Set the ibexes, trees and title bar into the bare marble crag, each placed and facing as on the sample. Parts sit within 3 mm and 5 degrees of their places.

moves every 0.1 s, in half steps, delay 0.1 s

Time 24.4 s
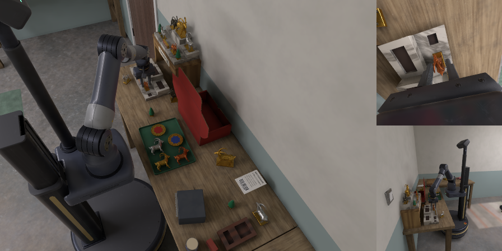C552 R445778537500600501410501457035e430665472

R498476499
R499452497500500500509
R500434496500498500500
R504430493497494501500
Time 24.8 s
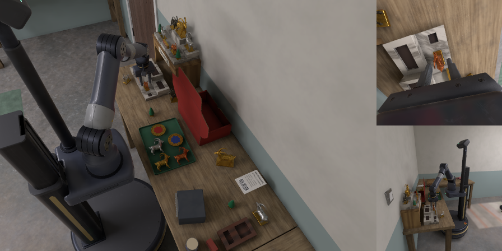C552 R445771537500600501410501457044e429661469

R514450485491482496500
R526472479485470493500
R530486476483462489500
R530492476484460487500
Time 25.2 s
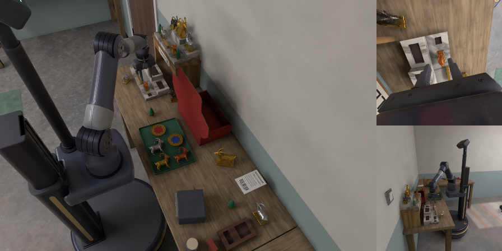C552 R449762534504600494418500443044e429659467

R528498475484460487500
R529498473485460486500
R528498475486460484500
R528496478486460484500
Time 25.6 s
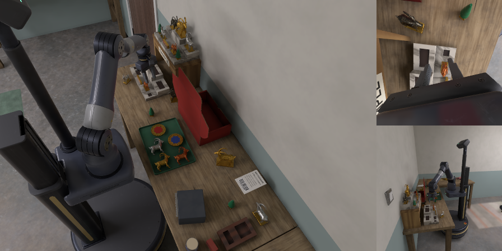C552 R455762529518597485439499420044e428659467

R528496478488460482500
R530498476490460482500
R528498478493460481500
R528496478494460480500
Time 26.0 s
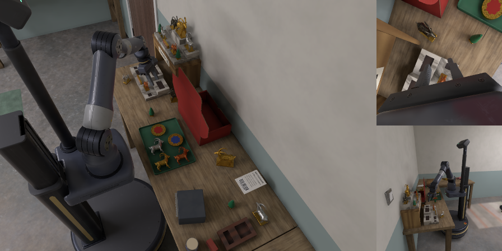C552 R462761524535593485466498406044e427656465

R528494478494460480500
R528496478496460481500
R527496480499460480500
R526494479500462478500
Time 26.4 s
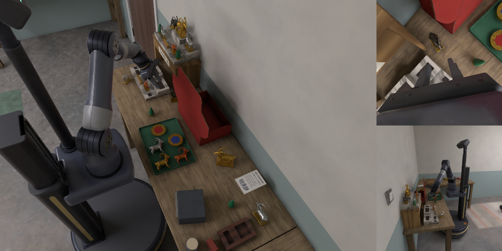C552 R468761520551586495496497400044e425652460

R523494479500468481500
R521496482501474487500
R513498487501484491500
hold
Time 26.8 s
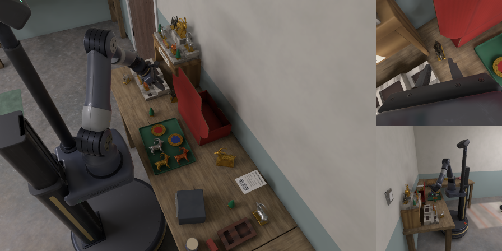C552 R472760517560580508517496402044e425649457

hold
hold
R509512501
R521528501
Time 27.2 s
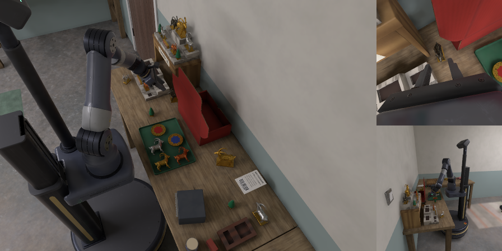C552 R473761516561578509520496402044e425649457

R534546503
R542556505500498500500
R546560506
R543556507
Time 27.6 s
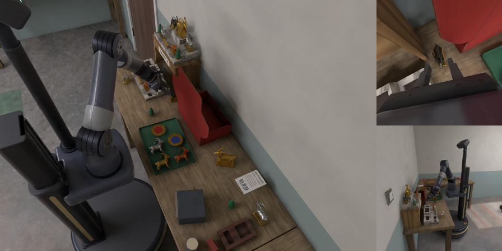C552 R482773518561579509520496402044e432657464

R536544504
R525526502
R512512500
hold
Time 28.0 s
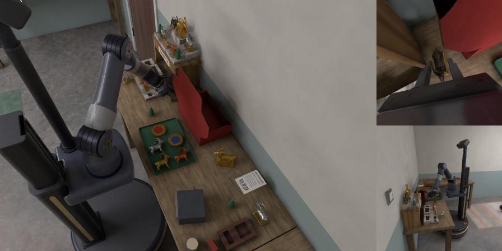C552 R488780519561579509520496402044e436663468

hold
R499496497500500500460
R499498497500500500460
R499498497502500501460
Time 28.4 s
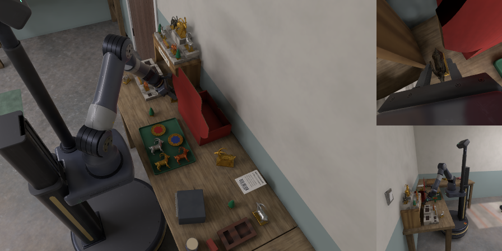C552 R488780519561579509520496402032e436663468

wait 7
R498496499
hold
hold
hold
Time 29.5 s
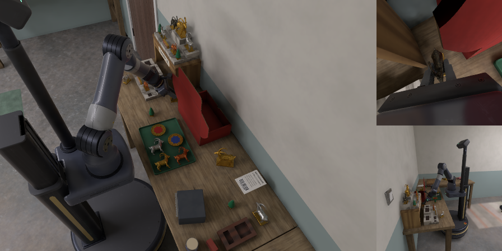C552 R487780519561579510520496402025e436662468

R494472498
R482448498500498500500
R453432496498488499500
R425426499498476499500
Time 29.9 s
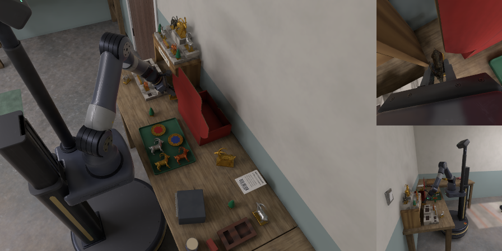C552 R483771519560579512524496403025e432656463

R411432502497462501500
R406442509497450501500
R407450516497442501500
R409452527497440501500
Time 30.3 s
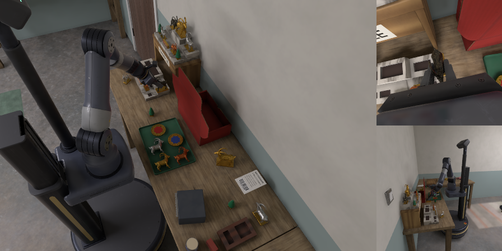C552 R463758521553580530556494417025e422644451

R418454547497440501500
R430458564497442501500
R451464580496444500500
R467470588497444498500
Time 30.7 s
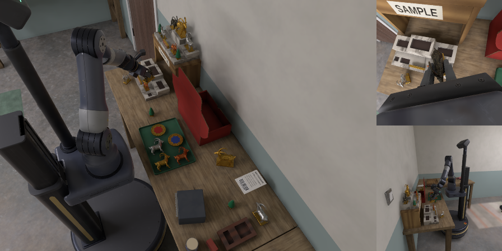C552 R448749534536581547585492448025e419642447

R481480588498446499500
R490486589500448500500
R496492588498450499500
R496496590499448497500
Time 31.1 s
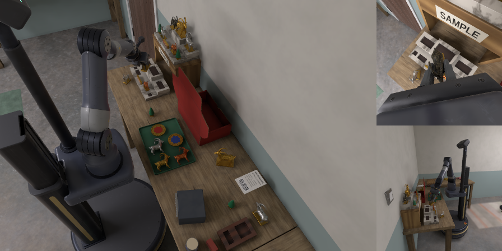C552 R445747553516582555598491485025e423647454

R497504593499446497500
R497516593499444497500
R496530590501444498500
R497550579501452498500
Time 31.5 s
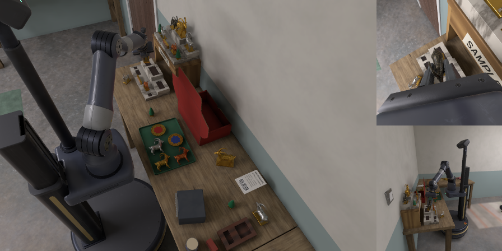C552 R444751574494583556596489526025e429661468

R498564563501462498500
R499562535501478498500
R501546513503492499500
R500522500
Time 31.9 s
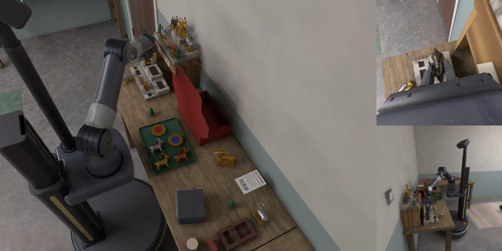C552 R443764583485583554589488543025e433675478

hold
hold
hold
R503498495
R508498491
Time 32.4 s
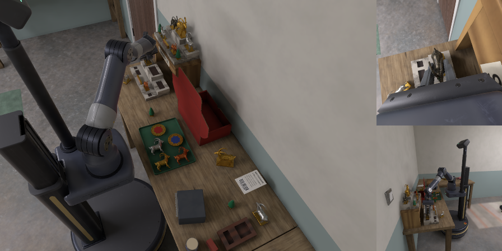C552 R443765583485583554589488543025e433675478

R508498491
R504498493
R500500496
hold
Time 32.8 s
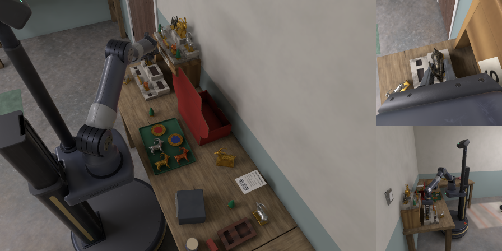C552 R445765582485583554590488543025e434675478

R499500497
R499500497
R499502497
R499504497
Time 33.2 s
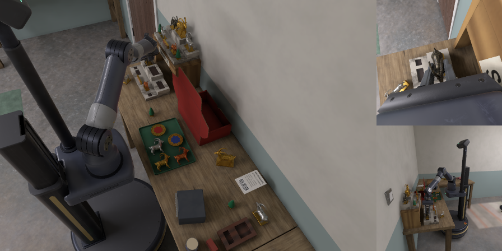C552 R445766582485583554590488543025e434675478

R497504498
R495502497
R497500501497500505500
R501500503495500511500
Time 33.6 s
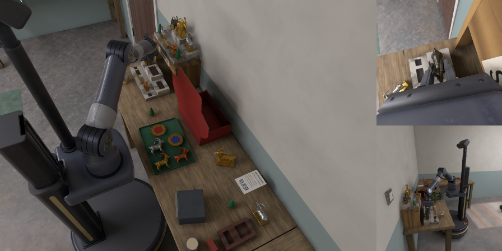C552 R444768581484583554590489543025e434677479

R504502500501500513500
R505504496505500510500
R504506493507500507500
R503506492507500504500
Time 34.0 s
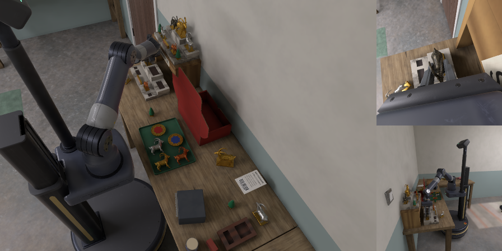C552 R445769582477581555590497543025e437679479

R502504494
hold
hold
R499502497
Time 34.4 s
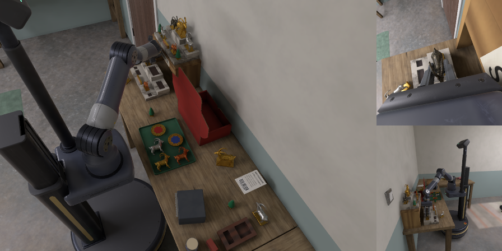C552 R445769582476579557590497543025e437678479

hold
hold
R498498499
hold
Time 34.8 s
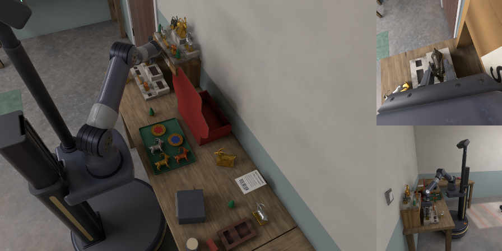C552 R445770582476579556590497543025e437679479

R499498497
R499498497
R499498497
hold
hold
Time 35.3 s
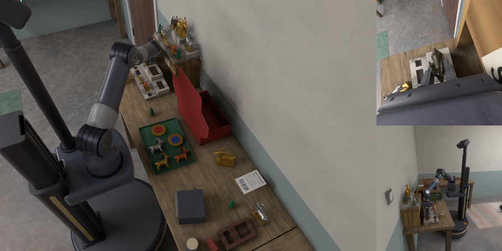C552 R445770582476579556590497543025e437679479

R498498499501500498518
hold
R499498497502500501500
hold
hold
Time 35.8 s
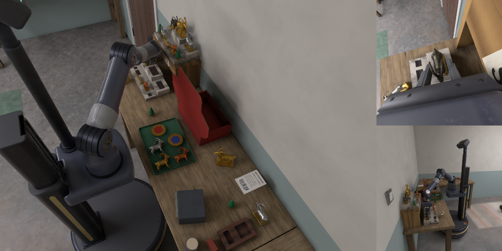C552 R445770582476579557590496543043e437679479

hold
R502488489
R508470477
R515446462
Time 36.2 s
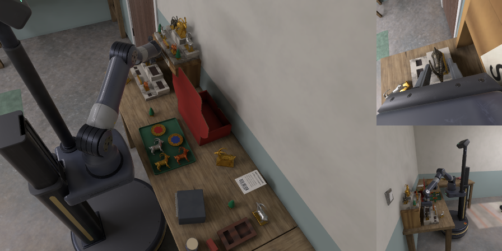C552 R446769581476579557590496543043e437678479

R520430451
R516430441
R510448437
R505464425498500499500
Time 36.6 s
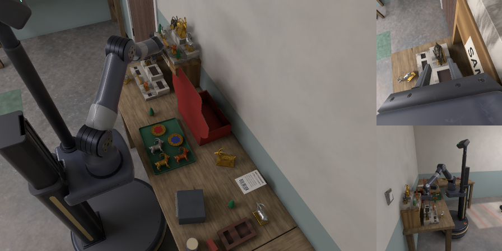C552 R450754568476579557590496543043e438662467

R504470401497500498500
R508474384494500498500
R511476379492500497500
R517480380493500496500
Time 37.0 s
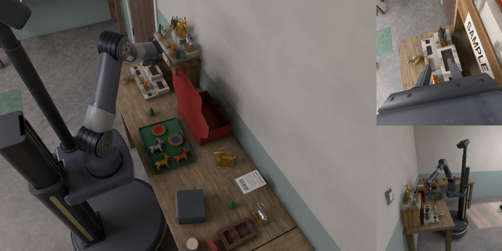C552 R452748545478581554590496543043e436648452

R521482378492500495500
R527484377487500494500
R530486379487500494500
R536488378487500494500
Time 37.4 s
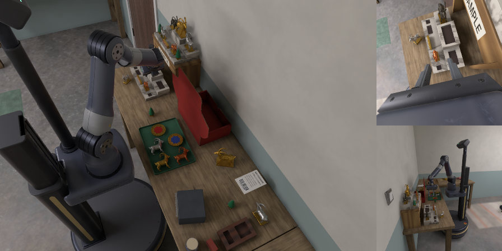C552 R457745519482586548590495543043e434639436

R539490377487500494500
R542492379485500493500
R545494382485500493500
R551496383487500494500
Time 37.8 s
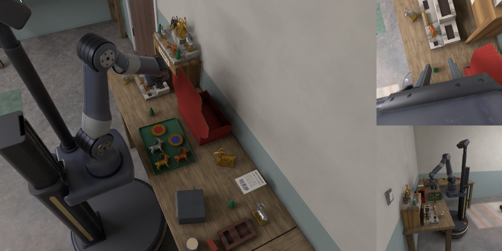C552 R464743497485590541590495543043e432634425

R556496384487500494500
R557498385485500493500
R558500388485502493500
R563502388487502494500
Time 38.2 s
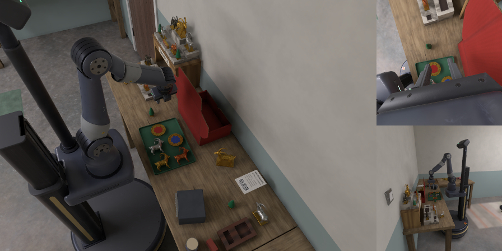C552 R476742472489594533590495543043e430632415

R566502390487500494500
R569504392485500493500
R571506393485500493500
R573508395487500491500
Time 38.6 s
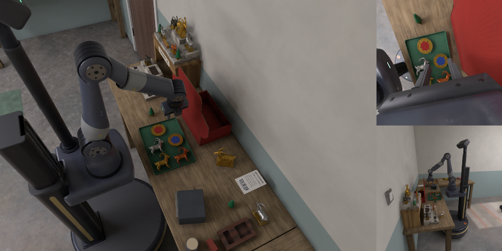C552 R492743445494597524590495543043e434632409

R577508395488500492500
R579508396487502494500
R582510395485502493500
R581512400485500493500
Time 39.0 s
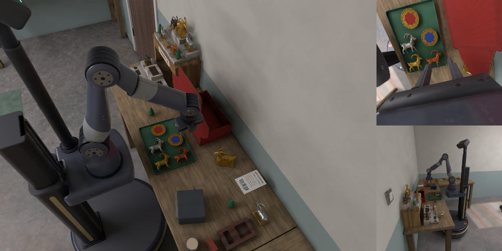C552 R508745423498599515590495543043e443634405

R582514403485500493500
R584514402485500493500
R587514402485500493500
R588516404487502494500
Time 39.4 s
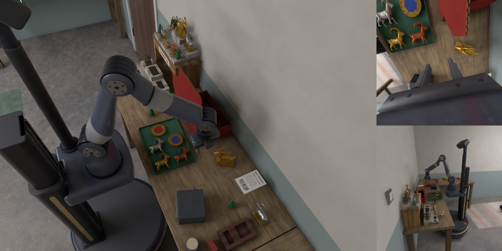C552 R523748405502600507590495544043e452638402

R589516405488502492500
R588518407487500491500
R588518407485500493500
R590520408487500494500
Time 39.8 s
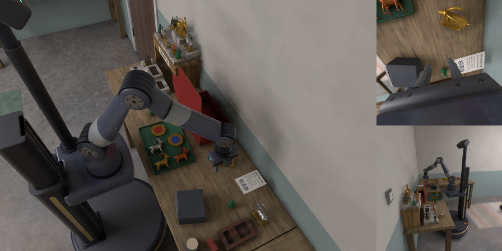C552 R544752383507600497590495544043e468648394

R592520409488502492500
R590520413488502492500
R591520414490500494500
R590522415492500495500
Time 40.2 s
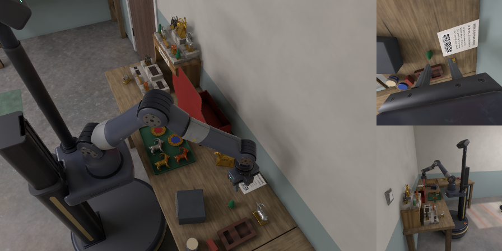C552 R563756364510599490590495544043e481662386

R585522419493500496500
R572520432
R553514451
R531508470
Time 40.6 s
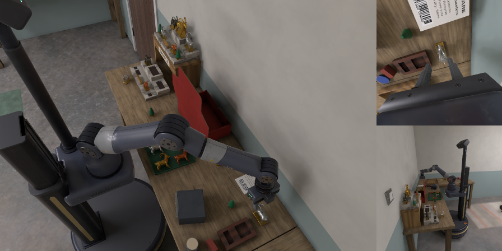C552 R578761349512599487590495544043e492681379

R513502487
hold
R497498501498500499500
hold
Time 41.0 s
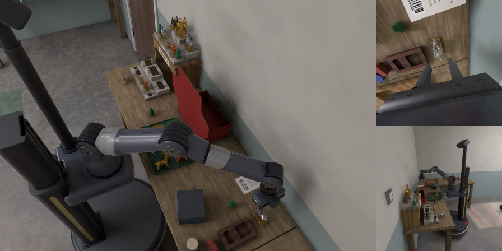C552 R580761348512598487590495544043e493684378

hold
R499518502
R499540502
R499564502500498500500
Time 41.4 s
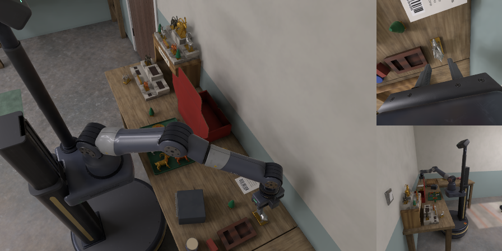C552 R580766348512598487590495544043e494686378

R502570501
R501562503
R501540503
R499518502
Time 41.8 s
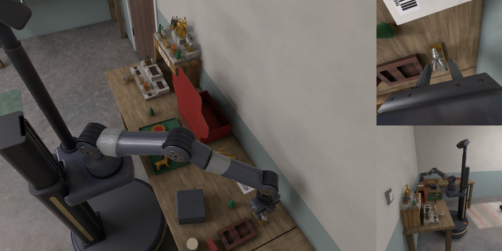C552 R581779348512598487589495545043e496692378

hold
R498498499
R498498499500500500460
R498498499500500500460
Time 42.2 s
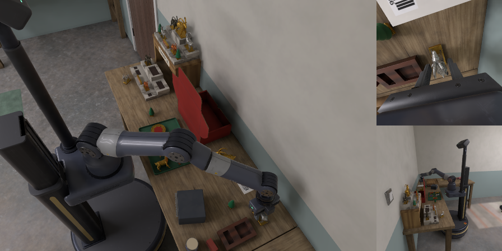C552 R581780348512598487589495545043e497693378

R497496501500500500460
R497496501500500500466
hold
hold
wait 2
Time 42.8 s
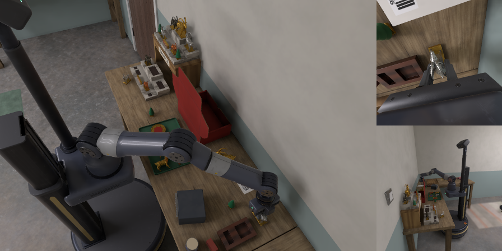C552 R581780348512598487589495545028e497693378

hold
hold
R496498502
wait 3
R496472502
R490442505
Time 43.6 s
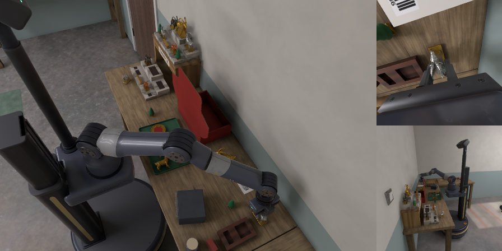C552 R580780348512598487589495545028e496692378

R474412514
R453400525
R434402540
R419420552
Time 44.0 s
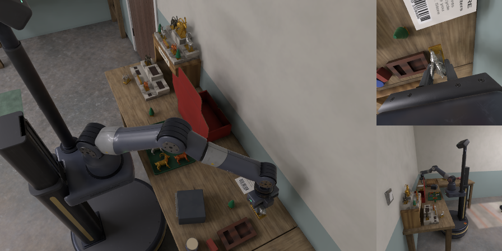C552 R574761352512598487589495545028e487671382

R409436563500500500500
R403448569
R404456576500500500500
R403462580
